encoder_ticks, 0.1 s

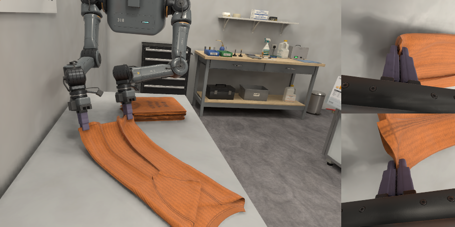R joints 25 -7 0 66 -26 -77 72, 606 -101 892, 22 22 -95, 66 69 31, 6. L joints 26 7 -68 84 66 -100 -45, 445 51 892, 21 22 -95, 65 69 31, 6. Torso joints 558. Base. Camera 1571 262 1344, -94 -1 -35, -4 100 8
2330,1964,2047,2804,1756,1173,2865,6,2339,2124,1270,2999,2802,906,1532,6,558,0,0,2048

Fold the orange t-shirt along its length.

2331,1968,2044,2800,1748,1178,2874,5,2336,2122,1274,2996,2801,911,1530,7,561,0,0,2048
